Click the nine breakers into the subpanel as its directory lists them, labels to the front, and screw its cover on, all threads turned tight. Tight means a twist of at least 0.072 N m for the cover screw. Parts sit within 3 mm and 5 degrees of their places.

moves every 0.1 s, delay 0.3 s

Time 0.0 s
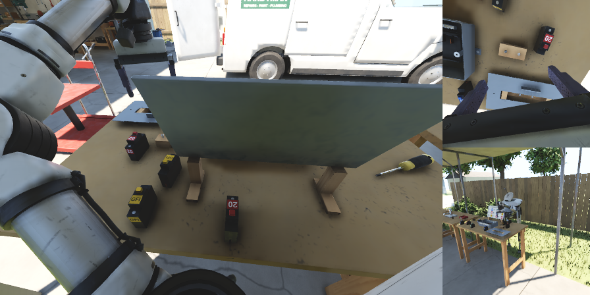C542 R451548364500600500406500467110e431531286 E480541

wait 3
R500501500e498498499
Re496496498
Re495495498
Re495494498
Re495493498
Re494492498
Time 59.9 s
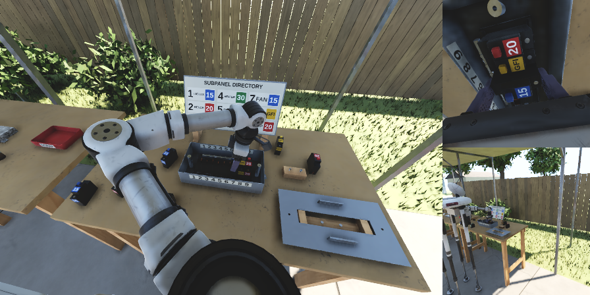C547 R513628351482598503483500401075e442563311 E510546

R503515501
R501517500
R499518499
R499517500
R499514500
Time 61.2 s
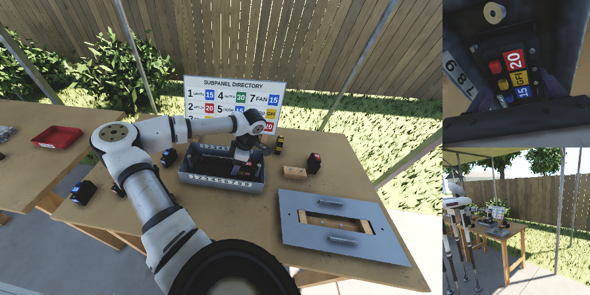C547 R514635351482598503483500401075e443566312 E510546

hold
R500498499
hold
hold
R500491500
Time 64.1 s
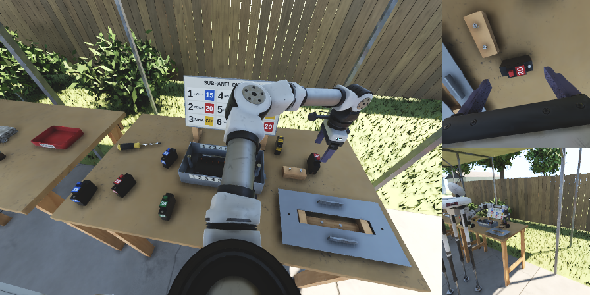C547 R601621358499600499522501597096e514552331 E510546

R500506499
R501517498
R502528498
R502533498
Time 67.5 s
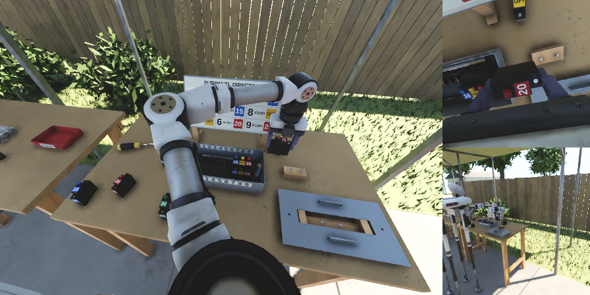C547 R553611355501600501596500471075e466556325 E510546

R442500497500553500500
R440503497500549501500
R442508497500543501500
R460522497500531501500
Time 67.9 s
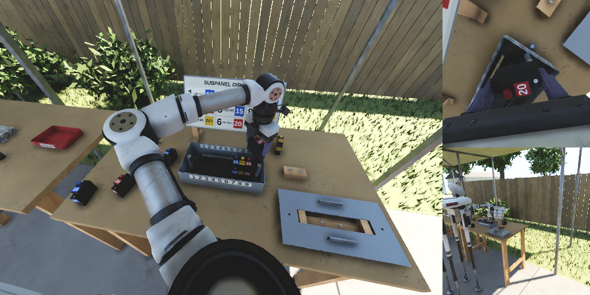C547 R530611354501600501548500412075e448562315 E510546

R481535498500517501500
R496537499499507500500
R501530499
R501517499500501500500
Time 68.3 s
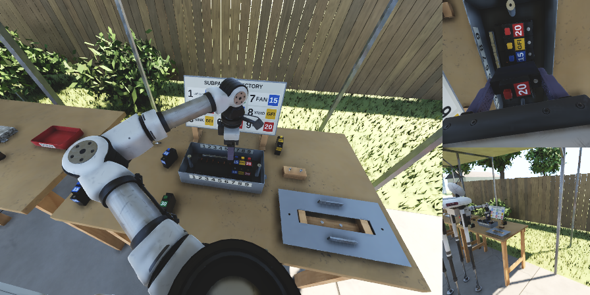C547 R508615353501600500489501401075e433570303 E510546

R501506500
R501500500
hold
R500500500
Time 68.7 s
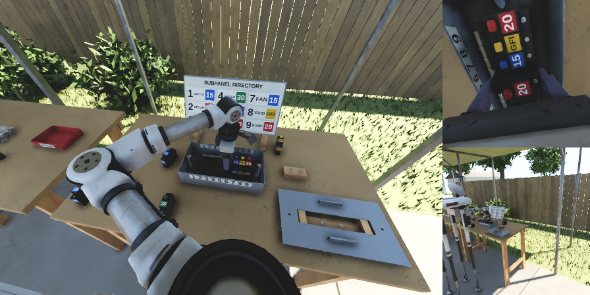C547 R507628353501600500483500401075e432576302 E510546

R502505499
R504511499
R503515500
R501517500
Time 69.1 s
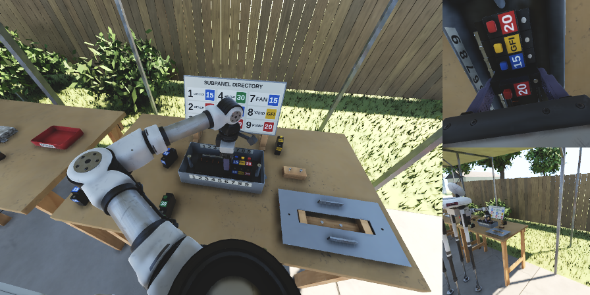C547 R507628353501600500483500402075e432576302 E510546

R500518500
R500517500
R500515500e498512498
R499514500
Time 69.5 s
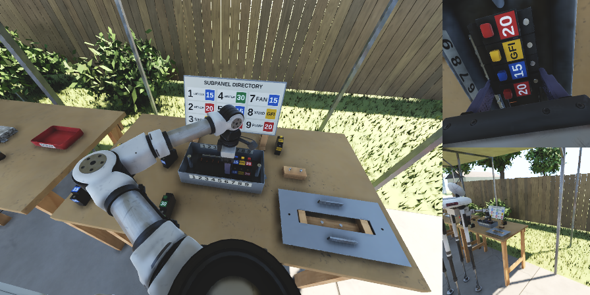C547 R508635352501600500483500402075e432579302 E510546

R499506500
R499499500
R499497500
hold
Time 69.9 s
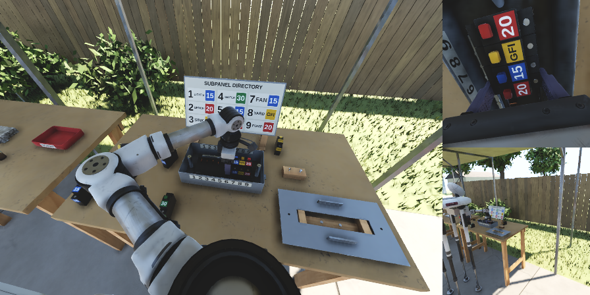C547 R508635353501600500482500402075e432581303 E510546

hold
R499497500500499500521
hold
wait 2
R500499500
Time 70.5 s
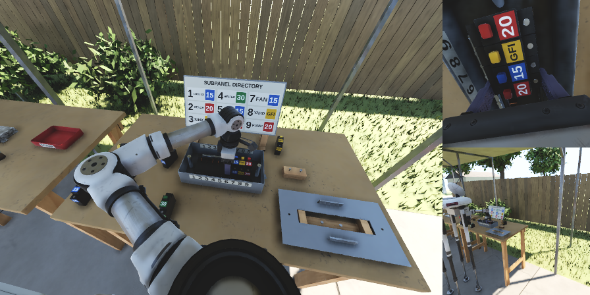C547 R508635352501600500483500402075e432580302 E510546

hold
R500492500
R500476500
R493463501500501500500
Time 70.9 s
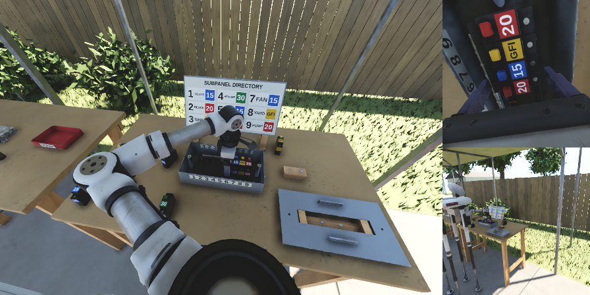C547 R508634353501600500483500401096e432580302 E510546

R479458504500503500500
R462467508500504500500
R448485511500506500500
R440500513499508500500
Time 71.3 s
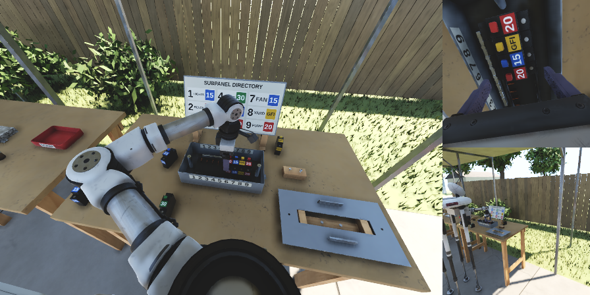C547 R506623353501600500482500402096e432575302 E510546

R437505513499510500500
R436506513500510501500
R436506513501510501500e489507479
R438505513501510501500e491509482
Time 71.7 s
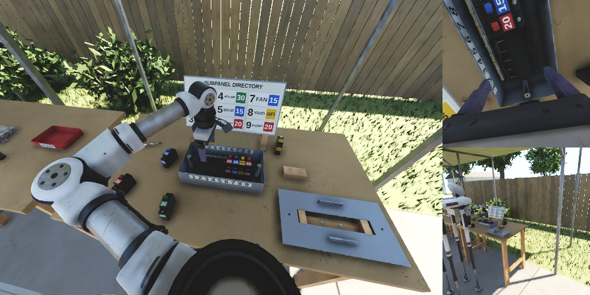C547 R484618358501600499472500404096e425573292 E510546

R439505513500508501500
R447504511500506501500
R459503508
R475502505500502500500
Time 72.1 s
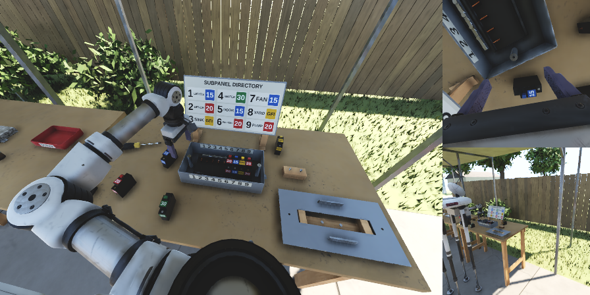C547 R457620364501600500459500409096e420576283 E510546

R489501502
hold
hold
hold
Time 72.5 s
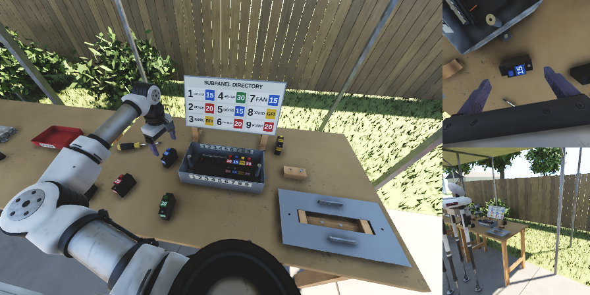C547 R442621367501600499455500411096e419576280 E510546

hold
R500511501
R500523502501499500500
R501532502
R501533501
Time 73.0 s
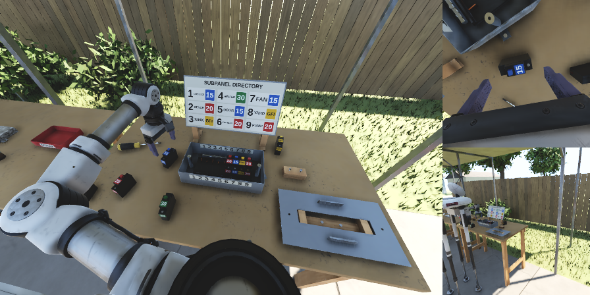C547 R442621367500600500455500411096e419576280 E510546

R500530500
R500523500
R500513500
hold
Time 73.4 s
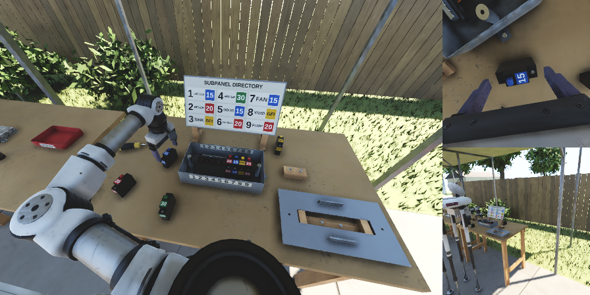C547 R442633367500600500455500411096e419582280 E510546

hold
hold
R500500500500500501460
R500500500500500501460
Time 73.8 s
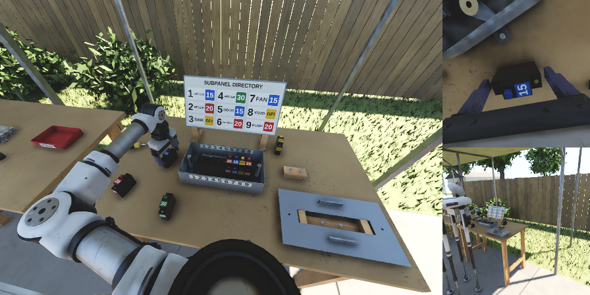C547 R442639367500600500455501411096e419585279 E510546

R500500500500500500460
hold
R500500500500500500460
R500500500500500500460
R500500500500500500490
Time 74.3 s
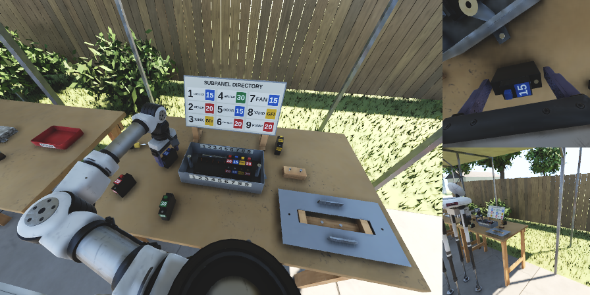C547 R442639367500600500455500411088e419585279 E510546

R500500500500500500490
R500492500500500500490
R500479500
R500463500
R501451500
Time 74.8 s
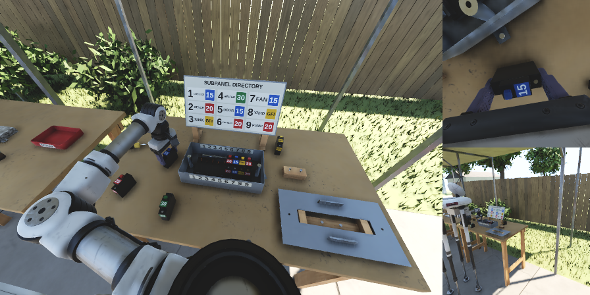C547 R442639367500600500455500411075e419585279 E510546

R509449498499498500500
R523454495499496500500e504471505
R539467492500495500500e504472503
R551483489500493499500e505480506
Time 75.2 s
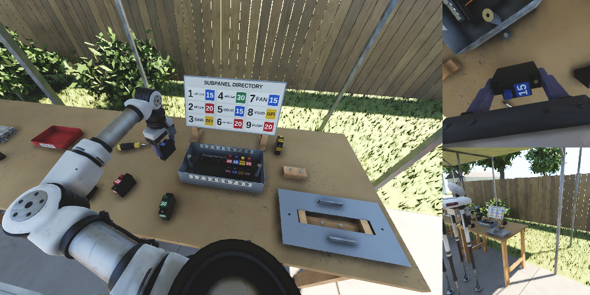C547 R442622367500600500456500410075e419578280 E510546

R557495487500491499500
R559500487500491499500
R560501488500491499500
R559500487499491499500
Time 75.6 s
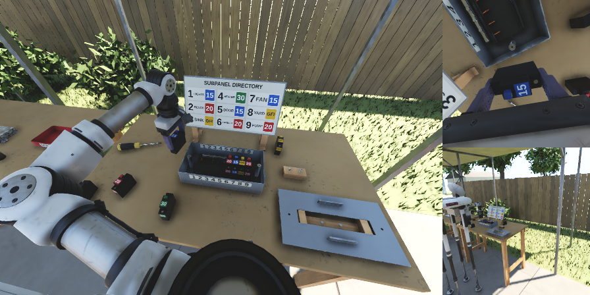C547 R460611363500600500464500407075e420567282 E510546

R557503487499492499500
R555508488500493499500
R543518491500495500500
R526529494500497500500
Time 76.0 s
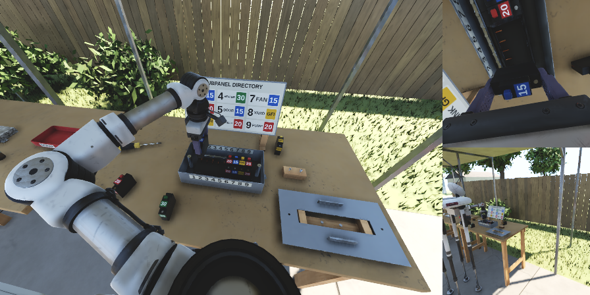C547 R485611357500600500477500403075e424564289 E510546

R512535497
R505532499
R502521500
R501509500
